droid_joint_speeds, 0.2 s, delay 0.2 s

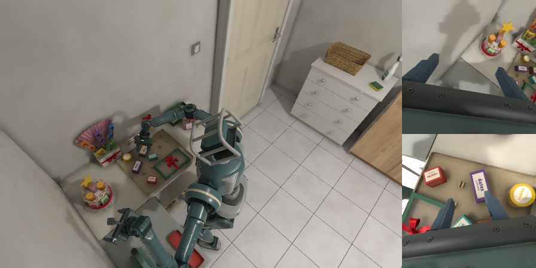R joints 80 25 -88 66 -61 63 -65, 559 -32 111, -6 64 -77, 100 9 -1, 57. L joints -14 80 72 116 -92 101 18, 354 481 435, 74 4 -67, 5 -100 0, 110. Torso joints 384. Base. Camera -77 654 1494, 19 -57 -80, -94 -34 2

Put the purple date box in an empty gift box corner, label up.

[-0.04, -0.34, 0.02, -0.47, 0.01, 0.05, -0.15, 0.48, 0.00, 0.00, 0.00, 0.00, 0.00, 0.00, 0.00, 0.00, 0.000, 0.000, 0.000, 0.00]
